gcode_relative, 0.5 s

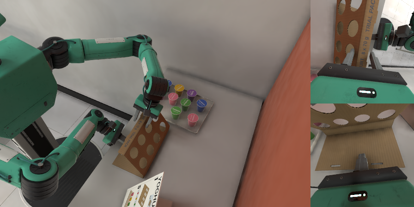R 494 196 18, 76 20 -62, 25 -97 -1, 0. L 522 262 147, -20 -29 -93, -95 -15 26, 49. Base. Camera 912 -195 982, -37 53 -77, 83 56 -1

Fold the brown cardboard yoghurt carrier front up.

T2 G91 G1 X-29.4 Y-4.5 Z-19.7 A-2.6 B13.9 C-0.4 S47.4
